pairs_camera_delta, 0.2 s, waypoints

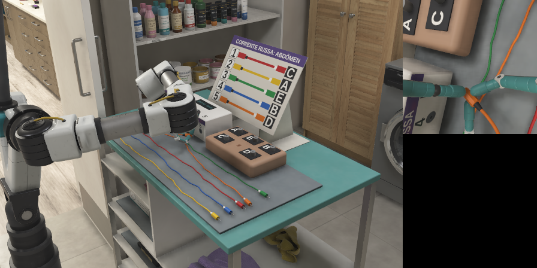R -34 25 1759, 52 69 50, -81 58 3, 11, tips 0 -13 165, 9 3 167, -12 6 166. Base. Camera 832, -4 -90 -44

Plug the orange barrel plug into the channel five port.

position x=+1 y=-21 z=+7 rotation rx=+2.2 ry=-3.0 rz=-8.9 grip=-11 thumb thumb_x=+0 thumb_y=+3 thumb_z=-1 index index_x=-9 index_y=-2 index_z=-4 middle middle_x=+7 middle_y=-3 middle_z=-4 | base forward=+0 left=+0 turn_left=+0.0
